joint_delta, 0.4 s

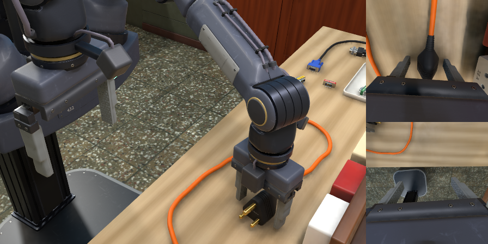R joints 3 13 2 99 -22 69 7, 429 -283 238, 0 0 -100, 0 -100 0, 110. L joints -28 86 -14 32 -4 71 102, 623 -77 19, 0 0 -100, 96 -28 0, 76. Torso joints 516. Camera 761 -557 585, -42 67 -62, 85 53 0

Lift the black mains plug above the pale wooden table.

L500500500499500502500438
